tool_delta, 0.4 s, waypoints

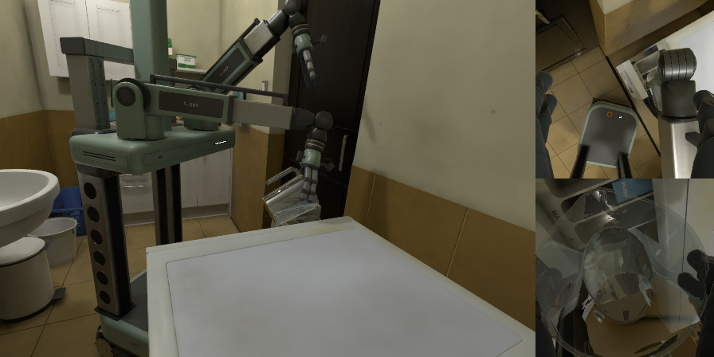R 123 290 790, -23 92 -31, 19 -27 -94, 115, tips 0 -70 146, 12 66 149, -12 59 148. L 152 -72 990, 33 93 -15, -13 -12 -98, 126, tips 0 75 145, 12 -74 147, -12 -74 147. Camera 350, 2 29 96, 100 -7 0

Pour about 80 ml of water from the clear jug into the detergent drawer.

R503500496499494499485t500517504i500489503m500474501 L500500500
